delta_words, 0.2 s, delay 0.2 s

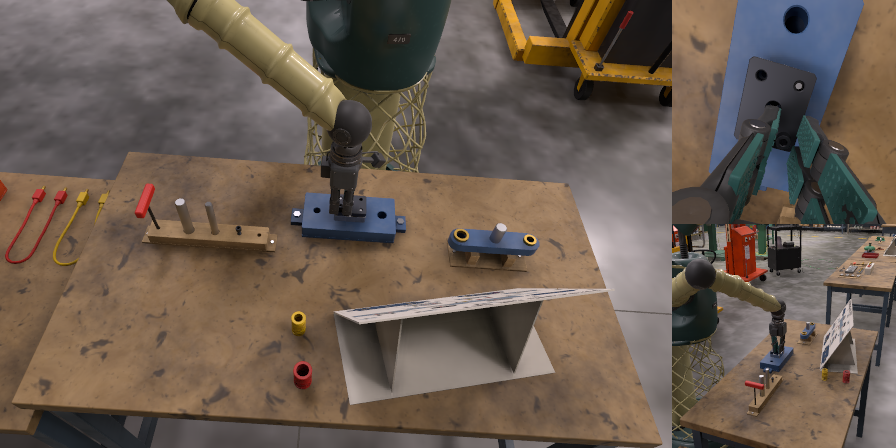R 57 794 675, 0 100 0, -7 0 -100, 19. Camera 1744, 4 79 61, 100 -6 0

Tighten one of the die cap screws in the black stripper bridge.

R right 0 ccw 47
